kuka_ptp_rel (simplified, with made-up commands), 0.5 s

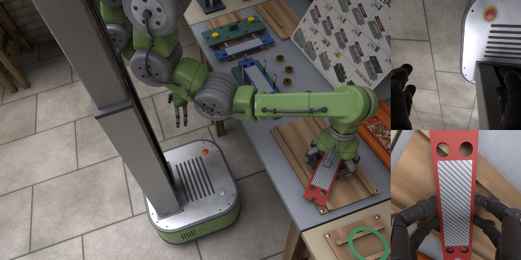R joints 36 -18 59 62 133 130 -34, 395 -431 827, 0 0 -100, -65 76 0, 51, tips 18 -33 146, 18 34 146, -18 34 146, -18 -33 146. L joints -17 -34 3 77 17 -73 129, 66 214 526, -24 12 -96, -2 -99 -12, 126, tips 18 74 147, 18 -74 147, -18 -74 147, -18 74 147. Torso joints 721. Base. Camera 21 -769 1601, 7 62 -78, 94 -30 -15

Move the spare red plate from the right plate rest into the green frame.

R: PTP_REL {A1 -0.56, A2 -1.88, A3 6.65, A4 -0.65, A5 -5.02, A6 7.32, A7 -4.46}
R: GRIP(35.7)
R: SET_thumb({thumb_x 0.0, thumb_y 2.6, thumb_z -0.6})
R: SET_index({index_x 0.0, index_y -3.7, index_z -1.1})
R: SET_middle({middle_x 0.0, middle_y -3.7, middle_z -1.6})
R: SET_ring({ring_x 0.0, ring_y 3.7, ring_z -1.1})
L: PTP_REL {A1 0.15, A2 0.01, A3 -0.02, A4 -0.02, A5 -0.06, A6 0.06, A7 -0.15}
